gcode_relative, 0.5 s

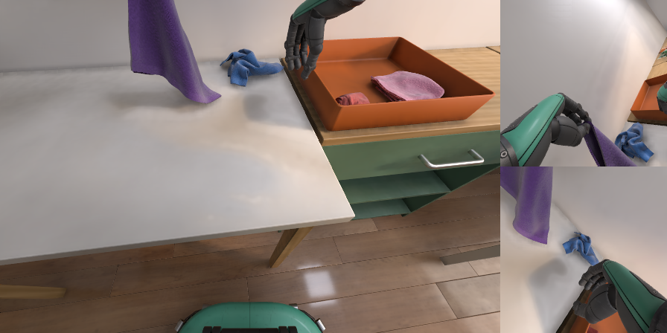R 636 -104 907, -1 -1 -100, 93 37 -1, 30, tips 15 24 124, 21 69 125, 4 69 125, -12 70 121, -28 72 109. L 665 161 1125, 48 -35 -80, -66 45 -60, 0, tips 17 -46 122, 24 -56 126, 4 -49 123, -10 -43 56, -22 -42 51. Base. Head 0 32. Camera 246 0 1085, 59 0 -81, 0 -100 0

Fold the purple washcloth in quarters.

T2 G91 G1 X26.7 Y32.4 Z31.1 A-3.0 B-4.3 C-3.1 S0.0
